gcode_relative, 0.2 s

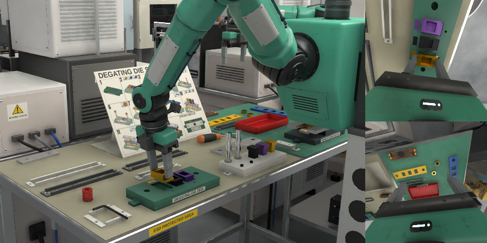R 646 -246 244, -1 0 -100, 0 -100 0, 110. L 215 541 71, 1 -17 -99, -100 -1 -1, 48. Base. Camera -651 1294 522, 70 -67 -27, -69 -72 1

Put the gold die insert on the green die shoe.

T1 G91 G1 X0.4 Y0.4 Z-0.2
T2 G91 G1 X0.5 Y-0.4 Z-2.4 A0.0 B0.0 C0.0 S37.5
